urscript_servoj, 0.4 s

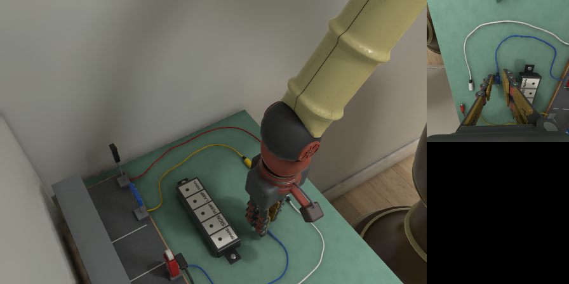R joints 3 29 29 92 -13 28 85, 597 -57 37, 2 -10 -99, 97 23 -1, 24. Torso joints 253. Camera 819 283 734, -22 -61 -76, -93 38 -3
servoj([0.0516, 0.5144, 0.5141, 1.6134, -0.2196, 0.4816, 1.4797])
rq_move(209)
set_torso([0.253])

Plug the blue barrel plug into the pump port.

servoj([0.0517, 0.5375, 0.5275, 1.6011, -0.2305, 0.4550, 1.4916])
